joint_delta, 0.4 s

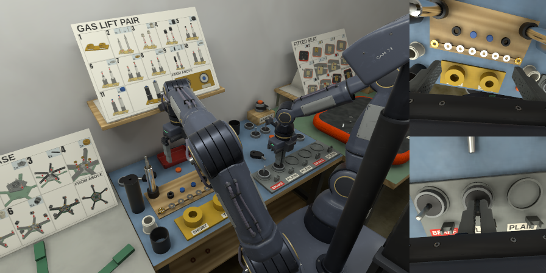R joints -12 5 0 124 -24 57 33, 326 -198 811, 0 0 -100, -12 -99 0, 7. L joints -20 22 -1 76 -19 89 20, 474 161 963, 0 0 -100, 0 -100 0, 110. Torso joints 333. Base. Camera -136 539 1507, 65 -51 -56, -63 -77 -4

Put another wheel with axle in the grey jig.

R500501500500500499500517 B500500500
